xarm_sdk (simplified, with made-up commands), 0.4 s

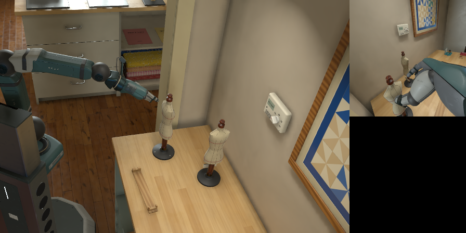R 267 -465 374, 69 -33 -64, -43 -90 0, 41, tips 15 9 124, 15 84 125, 6 44 74. Base. Camera -915 -901 1330, 74 20 -64, 34 -94 10
arm.set_servo_cartesian([267.2, -464.5, 373.6, 179.9, -50.2, -25.6])
arm.set_gripper_position(359)
arm.move_thumb(15.0, 8.6, 124.1)
arm.move_index(15.4, 84.5, 125.4)
arm.move_middle(6.2, 43.9, 74.3)
base.move(0.0, 0.0, 0.0)

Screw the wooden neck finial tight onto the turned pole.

arm.set_servo_cartesian([263.0, -458.7, 374.5, 180.5, -49.9, -26.3])
arm.set_gripper_position(363)
arm.move_thumb(15.1, 7.8, 124.1)
arm.move_index(15.4, 84.3, 125.4)
arm.move_middle(6.1, 43.9, 74.4)
base.move(-0.1, 0.0, 0.0)
